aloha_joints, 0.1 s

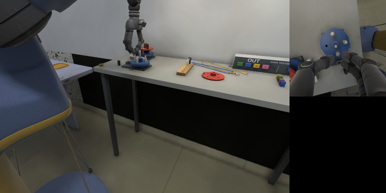R joints 120 12 -112 106 -68 28 3, 661 71 955, -8 -3 -100, -100 1 8, 19, tips 0 -21 176, 15 21 178, -15 20 178. Torso joints 573. Base. Camera 34 -637 1152, 62 62 -48, 70 -71 -2
[2.095, 0.209, -1.959, 1.854, -1.193, 0.493, 0.056, 0.13, 0.000, -0.021, 0.176, 0.015, 0.021, 0.178, -0.015, 0.020, 0.178, 0.573, 0.000, 0.000, 0.000]

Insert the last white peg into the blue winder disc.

[2.133, 0.232, -1.951, 1.832, -1.221, 0.544, 0.052, 0.13, 0.000, -0.022, 0.176, 0.015, 0.021, 0.178, -0.015, 0.020, 0.178, 0.573, 0.000, 0.000, 0.000]
